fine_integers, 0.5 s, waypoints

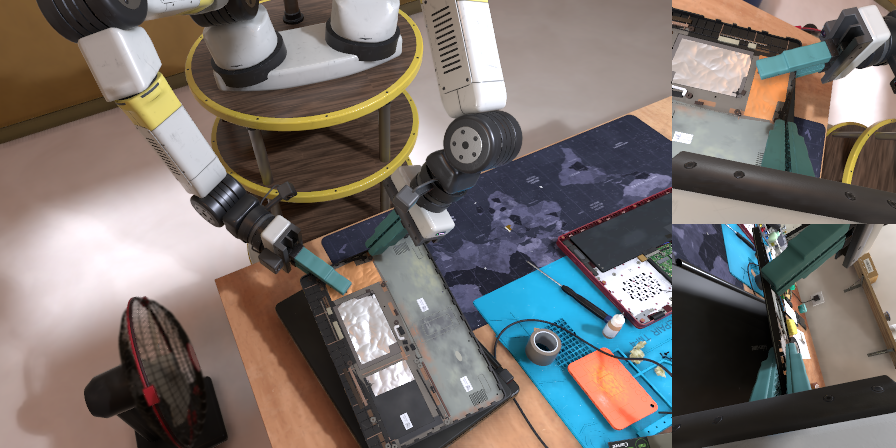R 678 -62 111, 73 64 -24, 29 3 96, 8. L 633 9 138, -17 -50 -85, -94 -17 29, 3. Camera 1109 -110 781, -64 8 -76, 22 97 -8
67809,-6244,11148,10713,19231,16183,801,63269,941,13794,20594,-15980,2423,260

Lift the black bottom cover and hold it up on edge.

67821,-6264,11186,10563,19207,16202,45,63376,1055,14136,20575,-15929,2398,1960
